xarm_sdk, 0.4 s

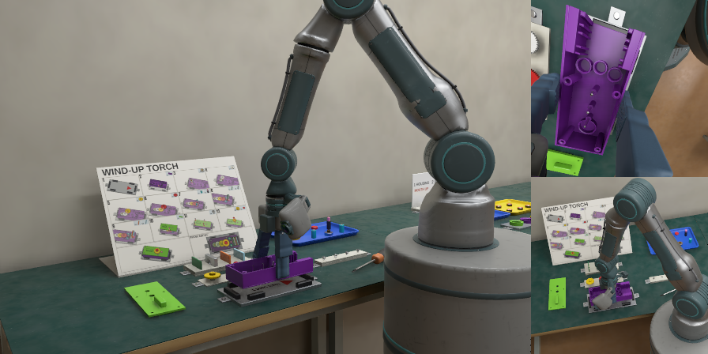R 312 250 853, 0 0 -100, -99 13 0, 81. Base. Camera -561 1013 1245, 76 -63 -15, -64 -77 -2
arm.set_servo_cartesian([312.1, 249.8, 853.3, -179.9, 0.0, -97.3])
arm.set_gripper_position(764)
base.move(0.0, 0.0, 0.0)

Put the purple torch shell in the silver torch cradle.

arm.set_servo_cartesian([312.2, 249.9, 844.6, -179.9, 0.6, -97.2])
arm.set_gripper_position(710)
base.move(0.0, -0.2, 0.0)
